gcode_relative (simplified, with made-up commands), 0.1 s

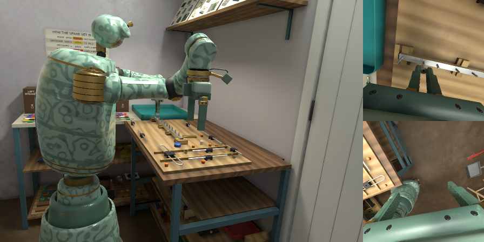R 412 -390 271, 0 0 -100, 0 -100 0, 110. L 420 604 103, 1 0 -100, 18 -98 0, 14. Base. Camera 207 -1095 440, 22 95 -23, 98 -21 6

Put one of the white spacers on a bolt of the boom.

T2 G91 G1 X0.2 Y0.0 Z-2.5 A0.0 B0.0 C0.0 S0.1
